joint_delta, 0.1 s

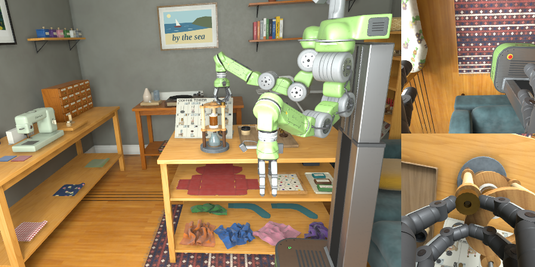R joints 22 17 78 23 105 164 67, 536 -388 310, 0 0 -100, 96 28 0, 20, tips 19 -18 145, 18 18 146, -18 5 141, -18 -5 140. L joints 48 -25 86 57 75 -164 117, 326 475 218, 1 0 -100, 0 -100 0, 126, tips 18 74 147, 18 -74 147, -18 -74 147, -18 74 147. Torso joints 748. Base. Camera 393 1386 685, 15 -94 -31, -99 -14 -5

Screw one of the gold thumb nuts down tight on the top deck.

R504475533493488514781485t500534480i500454468m500469478r500531478 L500501499500500500499500 B500500500
